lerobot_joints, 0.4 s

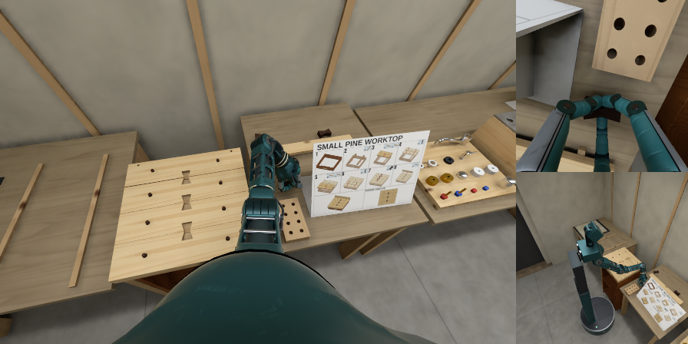R joints 5 38 52 -48 -95 -89, 555 -148 50, -6 -14 -99, 16 98 -15, 11, tips 0 -7 151, 6 4 152, -24 14 152. Torso joints 733. Base. Camera 102 -4 798, 58 -3 -82, -6 -100 0
{"j1.pos": 5.4, "j2.pos": 38.4, "j3.pos": 51.8, "j4.pos": -48.3, "j5.pos": -94.7, "j6.pos": -88.5, "grip.pos": 7, "thumb_x.pos": 0.0, "thumb_y.pos": -6.9, "thumb_z.pos": 151.4, "index_x.pos": 6.3, "index_y.pos": 3.6, "index_z.pos": 151.9, "middle_x.pos": -23.6, "middle_y.pos": 13.6, "middle_z.pos": 152.3, "t1.pos": 733.2, "forward.pos": 0.0, "left.pos": 0.0, "turn_left.pos": 0.0}

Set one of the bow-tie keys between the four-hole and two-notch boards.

{"j1.pos": 5.4, "j2.pos": 38.1, "j3.pos": 55.5, "j4.pos": -48.5, "j5.pos": -97.1, "j6.pos": -91.2, "grip.pos": 0, "thumb_x.pos": 0.0, "thumb_y.pos": -0.4, "thumb_z.pos": 148.2, "index_x.pos": -3.3, "index_y.pos": -1.8, "index_z.pos": 146.0, "middle_x.pos": -12.2, "middle_y.pos": 7.3, "middle_z.pos": 147.9, "t1.pos": 733.2, "forward.pos": 0.0, "left.pos": 0.0, "turn_left.pos": 0.0}
